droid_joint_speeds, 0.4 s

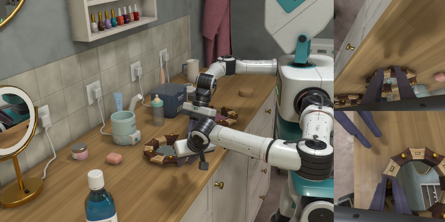R joints 92 0 -86 82 -97 72 23, 469 166 52, 20 35 -91, 87 -49 0, 15. L joints 95 84 -94 110 -65 58 -40, 467 289 63, 33 -55 -76, 86 51 0, 29. Torso joints 395. Base. Camera 276 1338 715, 21 -90 -39, -98 -21 -5

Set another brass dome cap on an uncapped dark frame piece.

[-0.01, -0.01, -0.03, 0.01, -0.03, -0.01, 0.02, 1.00, 0.00, 0.00, 0.00, 0.00, 0.00, 0.00, 0.00, 0.77, 0.000, 0.000, 0.000, 0.000]
